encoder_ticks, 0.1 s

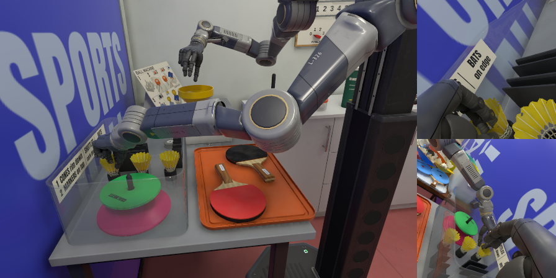R joints 85 62 -72 95 114 -79 -68, 433 -284 283, 21 31 -93, 30 88 37, 85, tips 15 -4 124, 23 97 125, 7 96 125, -10 40 66, -22 39 60. L joints 10 52 -58 42 77 -31 -44, 681 -8 86, 23 -21 -95, -65 70 -31, 1, tips 15 -37 125, 24 -53 126, 6 -52 126, -10 -40 63, -22 -39 57. Torso joints 689. Base. Camera 450 653 435, -7 -91 -40, -100 9 -3
3017,2759,1227,3127,3350,1145,1278,85,15,-4,124,23,97,125,7,96,125,-10,40,66,-22,39,60,2158,2643,1392,2523,2923,1695,1549,1,15,-37,125,24,-53,126,6,-52,126,-10,-40,63,-22,-39,57,689,0,0,2048

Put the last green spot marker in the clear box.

3017,2759,1227,3128,3350,1146,1279,86,15,-4,124,24,97,125,7,96,125,-10,40,65,-21,39,59,2160,2639,1391,2525,2922,1696,1547,0,15,-41,124,24,-51,125,6,-49,124,-10,-40,64,-21,-39,57,689,0,0,2048
